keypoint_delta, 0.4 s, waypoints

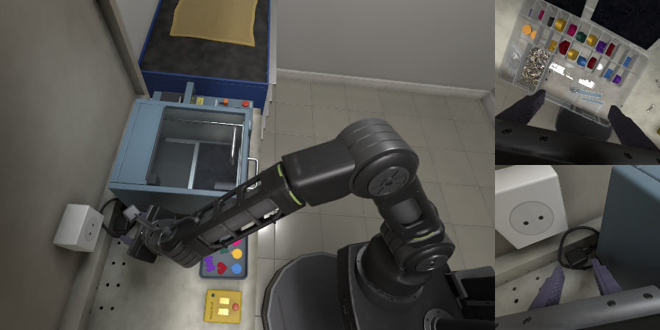R -233 677 164, -62 74 28, 31 -9 94, 48. L -6 578 -356, 0 100 0, -17 0 99, 110. Camera 715, 7 89 46, 100 -8 0

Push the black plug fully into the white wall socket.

R501503507504503493487493496 L500500500500500500500500500
